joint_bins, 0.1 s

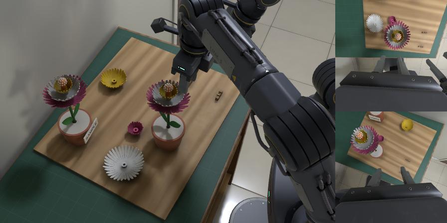R joints -14 -9 -1 117 -22 53 5, 389 -208 292, 41 11 -91, 25 -97 0, 54. L joints -34 33 15 71 -25 87 35, 436 -43 338, 8 -2 -100, -26 -96 0, 34. Torso joints 503. Base. Camera 333 591 1087, 14 -58 -80, -97 -23 0

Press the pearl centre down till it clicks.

128 128 128 128 128 128 128 126 128 127 128 129 128 128 128 78 128 128 128 128
